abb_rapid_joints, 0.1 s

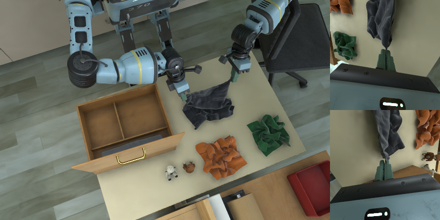R joints 121 18 -103 108 66 -71 5, 499 0 893, 38 14 -92, 93 -1 38, 2. L joints 121 58 -104 123 69 -65 -22, 495 229 896, 36 -13 -92, -93 1 -37, 2. Torso joints 403. Base. Camera 902 -242 2017, -31 13 -94, 35 94 1
T_ROB_R: MoveAbsJ [120.8,18.2,-103.0,108.2,66.3,-70.6,5.0], vmax, fine, tool0;
T_ROB_R: g_MoveTo 1.7;
T_ROB_L: MoveAbsJ [121.2,57.9,-103.8,123.1,68.7,-64.9,-21.7], vmax, fine, tool0;
T_ROB_L: g_MoveTo 2.0;
Set_torso [403.1];
Set_base [0.0,0.0,0.0];

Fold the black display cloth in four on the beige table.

T_ROB_R: MoveAbsJ [119.5,17.7,-105.5,111.9,62.3,-70.7,10.3], vmax, fine, tool0;
T_ROB_R: g_MoveTo 0.2;
T_ROB_L: MoveAbsJ [118.6,59.8,-105.2,127.5,63.2,-64.1,-17.7], vmax, fine, tool0;
T_ROB_L: g_MoveTo 0.0;
Set_torso [404.5];
Set_base [0.1,0.0,0.0];
